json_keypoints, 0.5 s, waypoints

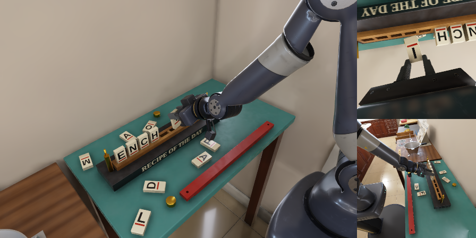R 570 87 141, 84 3 -54, -11 99 -10, 33. Camera 83 506 626, 59 -52 -62, -68 -73 -3
{"arm": {"points": [469.3, 83.0, 205.8, 573.1, 61.1, 144.0, 567.5, 113.2, 138.5]}}

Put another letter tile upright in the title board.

{"arm": {"points": [475.9, 124.9, 183.8, 584.6, 102.0, 133.7, 585.3, 143.7, 133.6]}}
